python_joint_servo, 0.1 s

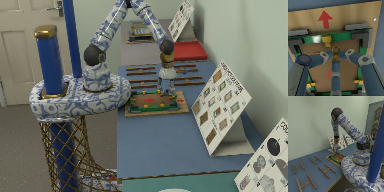R joints -46 41 -62 126 54 46 73, 423 -34 73, 1 1 -100, -59 -81 -1, 12, tips 0 -15 146, 12 7 146, -11 6 146. Torso joints 589. Base. Camera 217 -1694 901, 4 89 -45, 100 -7 -4
arm.servo_j([-0.796, 0.711, -1.086, 2.205, 0.949, 0.803, 1.274])
arm.gripper.move(0.012)
arm.move_thumb(0.000, -0.015, 0.146)
arm.move_index(0.012, 0.007, 0.146)
arm.move_middle(-0.011, 0.006, 0.146)
torso.move(0.589)
base.move(0.000, 0.000, 0.000)

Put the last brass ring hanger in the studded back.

arm.servo_j([-0.759, 0.678, -1.061, 2.276, 0.953, 0.741, 1.142])
arm.gripper.move(0.000)
arm.move_thumb(0.000, -0.010, 0.144)
arm.move_index(0.005, 0.003, 0.142)
arm.move_middle(-0.004, 0.002, 0.142)
